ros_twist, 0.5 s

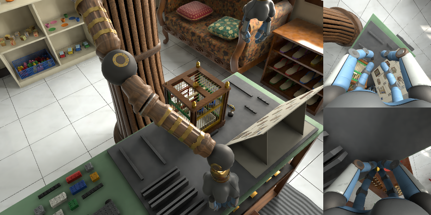R 847 -185 35, 12 3 -99, 96 26 12, 9, tips 0 -13 178, 14 -1 178, 0 15 178, -15 0 178. L 459 363 341, 0 0 -100, 9 100 0, 36, tips 0 28 179, 28 0 179, 0 -28 179, -28 1 178. Base. Camera 1054 -528 973, -58 35 -73, 58 81 -7

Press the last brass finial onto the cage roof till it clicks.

right_twist: {linear: {x: -0.008, y: 0.002, z: 0.020}, angular: {x: 0.00, y: 0.00, z: 0.00}}
right_gripper: {position: 0.000}
right_thumb: {thumb_x: 0.000, thumb_y: 0.004, thumb_z: -0.004}
right_index: {index_x: -0.008, index_y: 0.000, index_z: -0.009}
right_middle: {middle_x: 0.000, middle_y: -0.008, middle_z: -0.008}
right_ring: {ring_x: 0.008, ring_y: -0.001, ring_z: -0.009}
left_twist: {linear: {x: 0.000, y: 0.000, z: 0.000}, angular: {x: 0.00, y: 0.00, z: 0.00}}
left_gripper: {position: 0.036}
left_thumb: {thumb_x: 0.000, thumb_y: 0.000, thumb_z: 0.000}
left_index: {index_x: 0.000, index_y: 0.000, index_z: 0.000}
left_middle: {middle_x: 0.000, middle_y: 0.000, middle_z: 0.000}
left_ring: {ring_x: 0.000, ring_y: 0.000, ring_z: 0.000}
cmd_vel: {linear: {x: 0.000, y: 0.000}, angular: {z: 0.000}}
